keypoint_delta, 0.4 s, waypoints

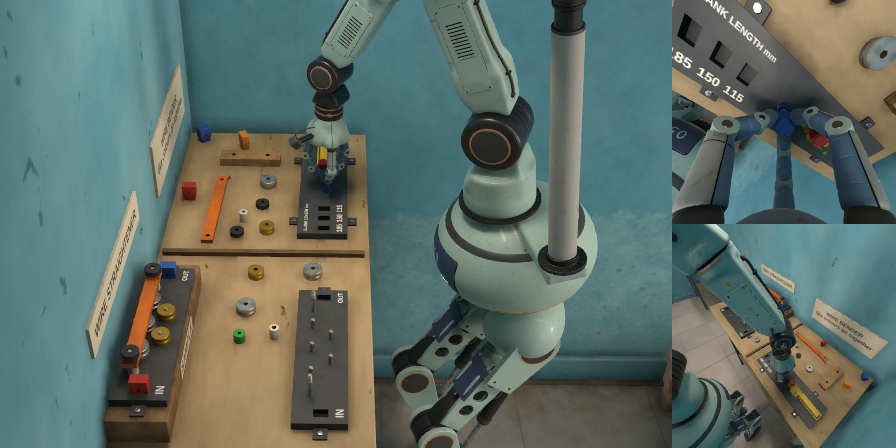R -11 1070 1639, -2 100 2, -18 -3 98, 18, tips 0 -17 146, 14 8 146, -15 9 145. Base. Camera 1132, 0 59 81, 100 -1 0

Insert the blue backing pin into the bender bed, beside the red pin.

R499508501500500512505501484t500514493i481489489m518490489
